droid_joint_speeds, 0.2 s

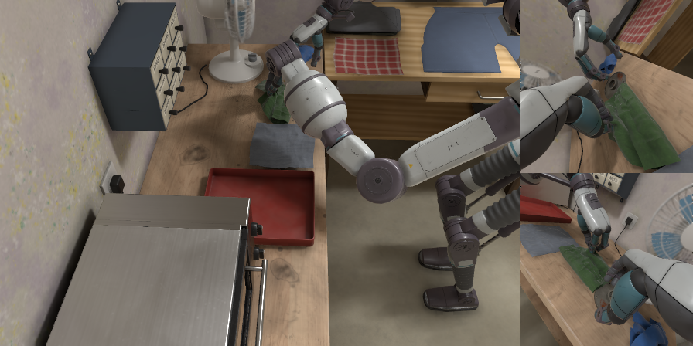R joints 72 76 -57 116 69 -39 20, 668 -326 899, 8 17 -98, 91 39 14, 65, tips 21 15 153, 29 101 155, 6 101 154. L joints 79 11 -51 88 61 -69 -49, 769 -183 900, 35 -10 -93, 11 99 -7, 0, tips 20 -44 154, 29 -60 154, 7 -57 153. Torso joints 436. Base. Camera 677 1075 1855, 8 -67 -74, -100 -7 -4

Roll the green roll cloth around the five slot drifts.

[0.00, 0.00, 0.00, 0.00, 0.00, 0.00, 0.00, 0.45, 0.000, 0.000, 0.000, 0.000, 0.000, 0.000, 0.000, 0.000, 0.000, -0.07, 0.04, -0.01, 0.15, -0.12, 0.07, 0.08, 1.00, 0.000, 0.000, 0.000, 0.000, 0.000, 0.000, 0.000, 0.000, 0.000, 0.000, 0.000, 0.000, 0.00]
